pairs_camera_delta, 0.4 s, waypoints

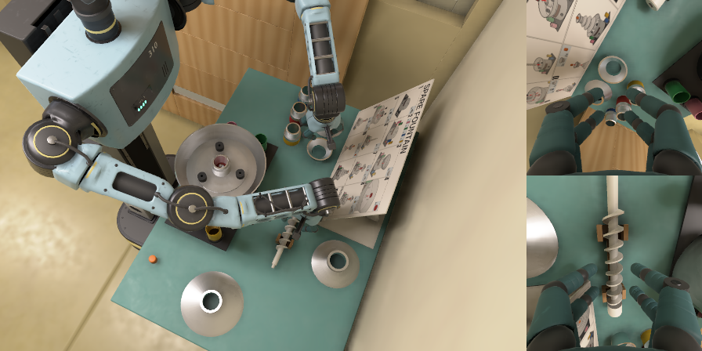R 94 118 1131, -19 33 92, -89 -46 -2, 43, tips 18 -30 131, 19 30 131, -19 30 131, -19 -30 131. L 158 -129 1126, 6 19 98, -98 20 2, 29, tips 18 23 131, 19 -22 131, -19 -22 131, -19 22 131. Base. Camera 1143, 1 -41 -91

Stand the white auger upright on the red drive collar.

R: position x=-8 y=+13 z=+31 rotation rx=+0.0 ry=+0.1 rz=-0.4 grip=-1 index index_x=+0 index_y=+0 index_z=+0 middle middle_x=+0 middle_y=+0 middle_z=+0 ring ring_x=+0 ring_y=+0 ring_z=+0 | L: position x=+0 y=+1 z=-1 grip=+1 thumb thumb_x=+0 thumb_y=+0 thumb_z=+0 index index_x=+0 index_y=+0 index_z=+0 middle middle_x=+0 middle_y=+0 middle_z=+0 ring ring_x=+0 ring_y=+0 ring_z=+0 | base forward=+0 left=+0 turn_left=+0.0
